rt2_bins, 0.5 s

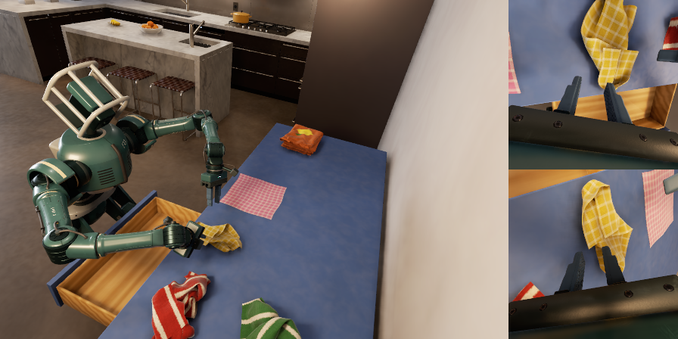R 574 -115 911, 3 65 -76, 13 75 65, 28. L 536 59 949, 16 -34 -93, -22 -93 30, 35. Base. Camera 952 -758 1761, -25 78 -57, 93 37 10

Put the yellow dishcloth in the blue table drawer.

0 124 139 111 151 113 147 192 128 128 128 128 128 128 173 128 128 128
